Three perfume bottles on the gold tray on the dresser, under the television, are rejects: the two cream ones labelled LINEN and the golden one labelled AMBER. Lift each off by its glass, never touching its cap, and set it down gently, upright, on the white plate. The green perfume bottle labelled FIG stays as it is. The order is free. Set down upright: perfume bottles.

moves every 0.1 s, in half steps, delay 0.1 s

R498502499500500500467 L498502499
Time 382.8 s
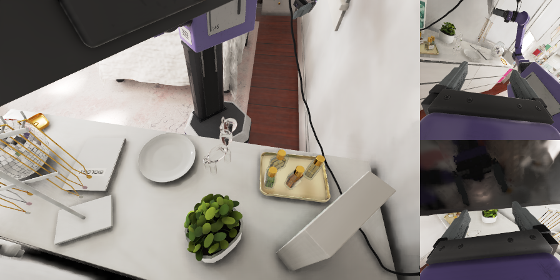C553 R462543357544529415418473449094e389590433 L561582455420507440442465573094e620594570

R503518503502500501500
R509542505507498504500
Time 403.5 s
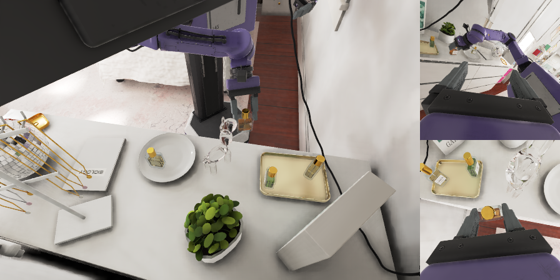C553 R517627364505582443400501492051e432568404 L561582455420507440442465573094e620594569

R353504494500544500500
R363506474500542500500
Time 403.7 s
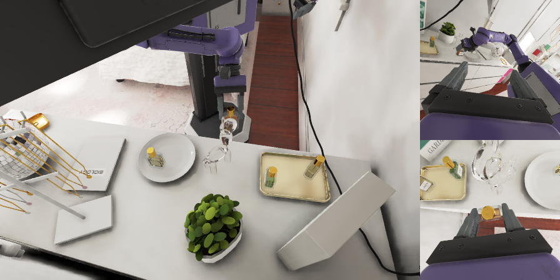C553 R505627366498582443400500504051e424569406 L561582455420507440442465573094e620594569

R374510461500538500500
R385510452501534503500
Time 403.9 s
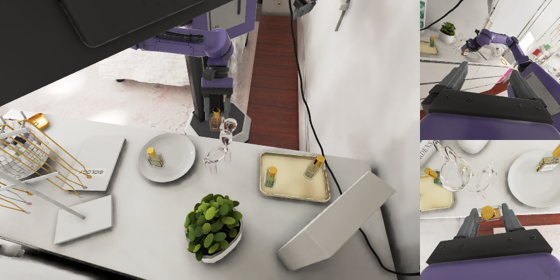C553 R494627364492582443401501516051e417571409 L561582455420507440442465573094e620594569

R395512447501532503500
R407512442499528502500
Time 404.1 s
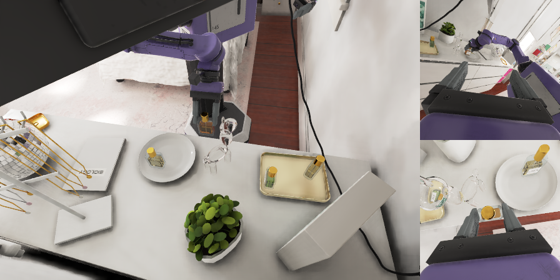C553 R485628361486582444403501525051e412573412 L561582455420507440442465573094e620594569

R415514443500526500500
R426516444500522500500
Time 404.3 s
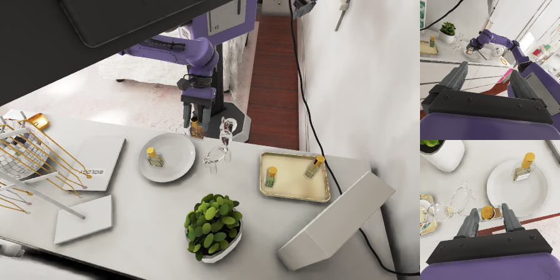C553 R478629357482582446405500533051e409575413 L561582455420507440442465573094e620594569

R433516449500520500500
R443522454499518502500
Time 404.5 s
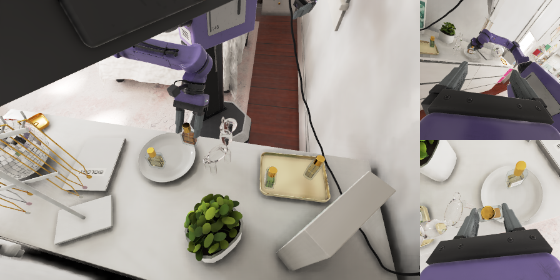C553 R472630352478582447408501539051e407576415 L561582455420507440442465573094e620594569

R452526461499514502500
R466532470500510500500
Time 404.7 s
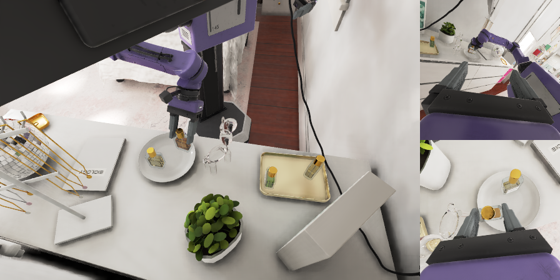C553 R467631348476582449410500543051e406577415 L561582455420507440442465573094e620594569

R477538480500506500500
R487538489
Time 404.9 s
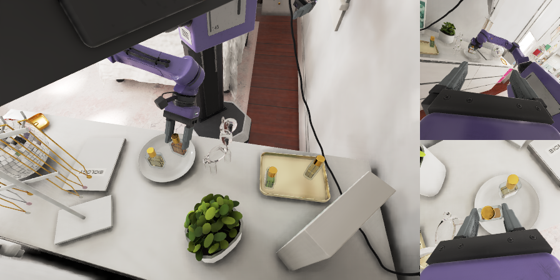C553 R463633345474582449411500546051e406578415 L561582455420507440442465573094e620594569

R493534496
R496528499
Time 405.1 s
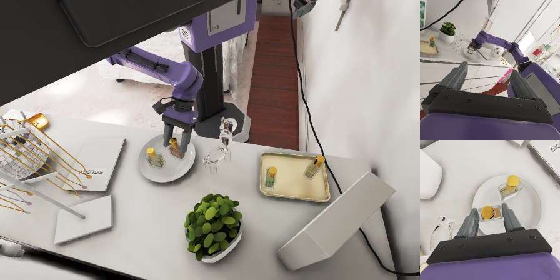C553 R462636344473582450412500547051e406579415 L561582455420507440442465573094e620594569

R500522500
R499516502
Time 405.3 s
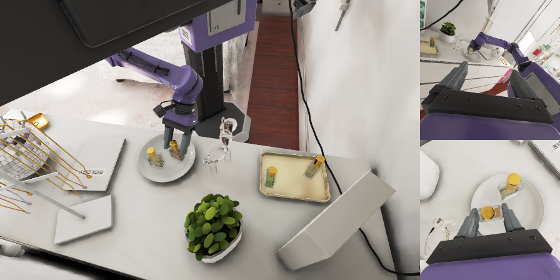C553 R462639344473582450412500547051e406579414 L561582455420507440442465573094e620594569

R500510500
hold
